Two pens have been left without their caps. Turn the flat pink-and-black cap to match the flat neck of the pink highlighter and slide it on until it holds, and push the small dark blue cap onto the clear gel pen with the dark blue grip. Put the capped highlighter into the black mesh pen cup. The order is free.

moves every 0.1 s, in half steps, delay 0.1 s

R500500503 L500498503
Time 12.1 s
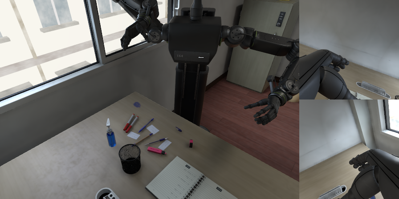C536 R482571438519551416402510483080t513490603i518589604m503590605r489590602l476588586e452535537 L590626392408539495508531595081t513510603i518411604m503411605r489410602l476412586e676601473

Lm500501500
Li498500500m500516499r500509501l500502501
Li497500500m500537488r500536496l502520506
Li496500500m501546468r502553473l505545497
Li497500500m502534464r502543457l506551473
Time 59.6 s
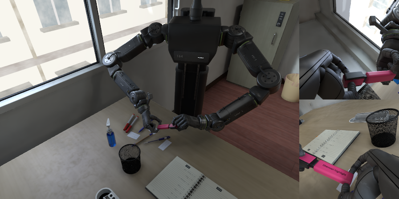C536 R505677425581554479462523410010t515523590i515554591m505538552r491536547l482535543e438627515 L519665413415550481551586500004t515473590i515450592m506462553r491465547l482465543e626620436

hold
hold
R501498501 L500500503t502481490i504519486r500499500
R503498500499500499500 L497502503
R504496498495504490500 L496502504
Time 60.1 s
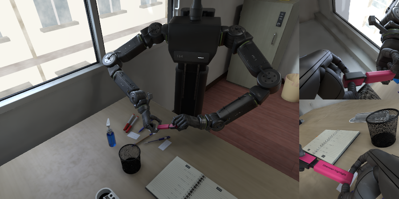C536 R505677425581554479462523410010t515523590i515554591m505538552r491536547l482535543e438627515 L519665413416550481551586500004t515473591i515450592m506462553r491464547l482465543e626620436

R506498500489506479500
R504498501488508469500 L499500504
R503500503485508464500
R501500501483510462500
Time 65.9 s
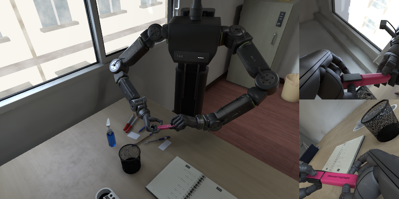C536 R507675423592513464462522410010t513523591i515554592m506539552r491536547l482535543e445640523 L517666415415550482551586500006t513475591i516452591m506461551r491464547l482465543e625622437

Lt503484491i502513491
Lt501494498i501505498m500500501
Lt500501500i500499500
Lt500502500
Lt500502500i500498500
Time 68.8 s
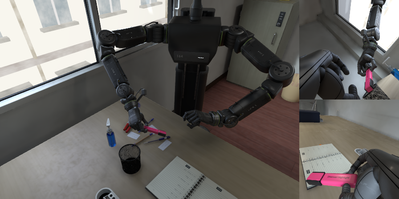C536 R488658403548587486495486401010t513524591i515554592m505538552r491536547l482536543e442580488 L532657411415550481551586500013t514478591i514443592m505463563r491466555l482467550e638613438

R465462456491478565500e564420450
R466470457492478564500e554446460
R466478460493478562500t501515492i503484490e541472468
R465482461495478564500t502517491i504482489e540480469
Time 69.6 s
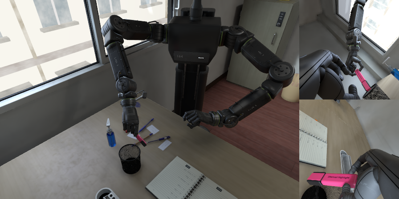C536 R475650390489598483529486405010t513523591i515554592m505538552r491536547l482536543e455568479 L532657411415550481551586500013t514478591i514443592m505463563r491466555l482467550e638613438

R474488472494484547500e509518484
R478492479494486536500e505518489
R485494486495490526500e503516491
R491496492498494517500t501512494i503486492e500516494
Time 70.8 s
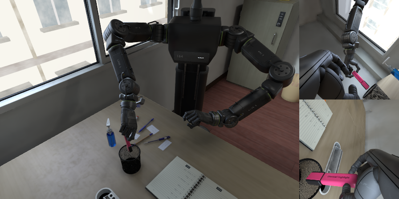C536 R468648383458587475544495410010t513523591i515554592m505538552r491536547l482536543e456572476 L532657411415550481551586500013t514478591i514443592m505463563r491466555l482467550e638613438

R501532499498500496500t501514494i503484492e491542495
R500562497e483578495
R500586497497500494500t501511496i500488494e481600496
R499598499t502509497i498490495e484610499
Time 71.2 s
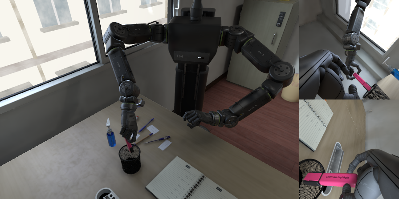C536 R468652383459588474544494410009t512524591i519553592m505538552r491536547l482536543e454577476 L532657411415550481551586500013t514478591i514443592m505463563r491466555l482467550e638613438

R497594500t503510496i499489494e494600497 Le497502500
R497580503t502513494i501486492
R500564503t502514493
R502548504t501510495i502489494
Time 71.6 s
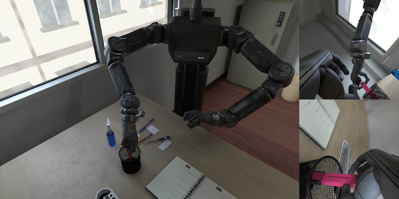C536 R468667382460588474544493410010t513523591i514554592m505538552r491536547l482536543e452592476 L532657411415550481551586500013t514478591i514443592m505463563r491466555l482467550e638613438

R500534503t501512495i503487493
R500522503t501514493i503485491
hold
Rt501511495i500488493
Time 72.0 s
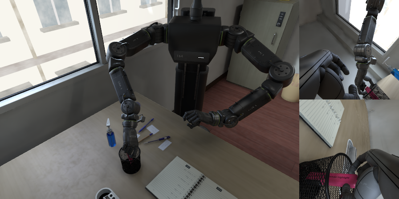C536 R468674382461588473544492410010t513523591i518553592m505538552r491536547l482536543e453598475 L532657411415550481551586500013t514478591i514443592m505463563r491466555l482467550e638613438

Rt502509496i498490495
Ri498490495
Rt502510496i500488494
Rt502511495i501488493
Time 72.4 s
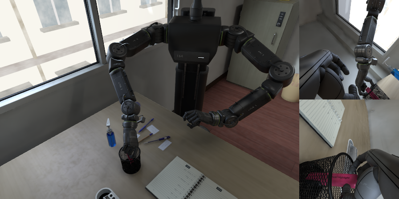C536 R468674382461588473544492410010t513523591i516554592m505538552r491536547l482536543e453598475 L532657411415550481551586500013t514478591i514443592m505463563r491466555l482467550e638613438

Rt501505498i502494497
Rt499500500i502500500
Rt500499500i501501500
Rt499498500i500502500
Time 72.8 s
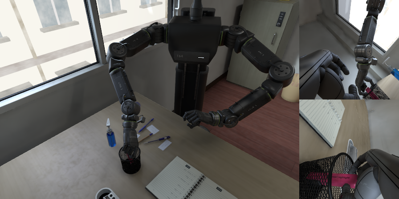C536 R468674382461588473544492410010t513523591i516554592m505538552r491536547l482536543e453598475 L532657411415550481551586500013t514478591i514443592m505463563r491466555l482467550e638613438

Rt500497500i500502500
Rt499496500i500504500
Rt500495500i499506499m500499504r500498503l500498502
Rt501498499m500499505r500499503l500499502
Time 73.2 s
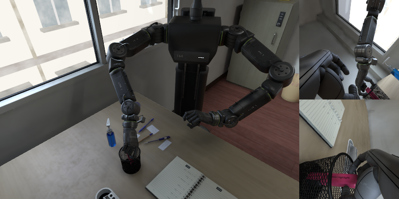C536 R468674382461588473544492410018t512518591i516559592m505538553r491536547l482535543e453598475 L532657411415550481551586500013t514478591i514443592m505463563r491466555l482467550e638613438

Ri498502499m500499509r500498506l500499503
Rm500500506r500500504
R500494503t501500500m500500506r500500502l501498503
R500486503m500501507r500500502l501498503
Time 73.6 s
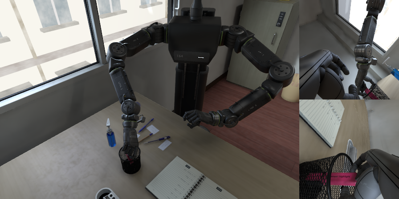C536 R468674382461588473544492410019t513518590i514561591m505537560r491534552l482534546e453598475 L532657411415550481551586500013t514478591i514443592m505463563r491466555l482467550e638613438

R500468503l501499503
R503446503m499500500r500500502
R507422507m500499497
R514402511r500500501e492428509
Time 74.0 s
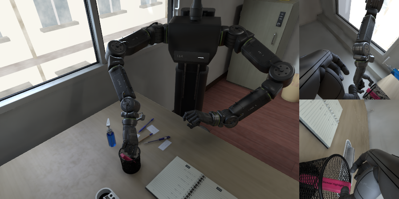C536 R468669382460588473544492410019t514518590i514561591m505537565r492534555l482532549e452596476 L532657411415550481551586500013t514478591i514443592m505463563r491466555l482467550e638613438

R519396515
R520400516
R517416514
R514434511
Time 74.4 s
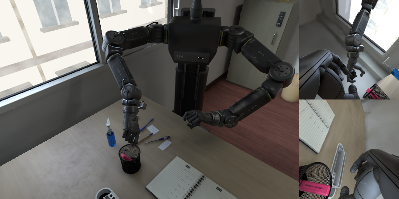C536 R471652384460588473544492410018t514518590i514561591m505536563r492534555l482532550e450583479 L532657411415550481551586500013t514478591i514443592m505463563r491466555l482467550e638613438

R510454510
R507470507
R503482506
hold
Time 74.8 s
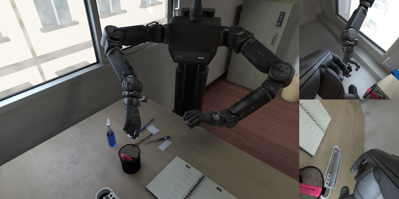C536 R472646385460588473544492410018t514518590i514561591m505536563r492534555l482532550e450579480 L532657411415550481551586500013t514478591i514443592m505463563r491466555l482467550e638613438

hold
hold
hold
R501498501
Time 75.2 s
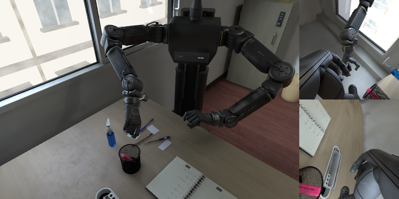C536 R472646385460588473544492410018t514518590i514561591m505536563r492534555l482532550e450579480 L532657411415550481551586500013t514478591i514443592m505463563r491466555l482467550e638613438

hold
hold
hold
hold
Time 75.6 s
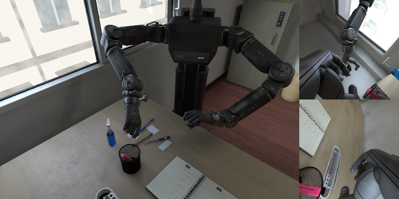C536 R473645385460588473544492410018t514518590i514561591m505536563r492534555l482532550e450579480 L532657411415550481551586500013t514478591i514443592m505463563r491466555l482467550e638613438

done
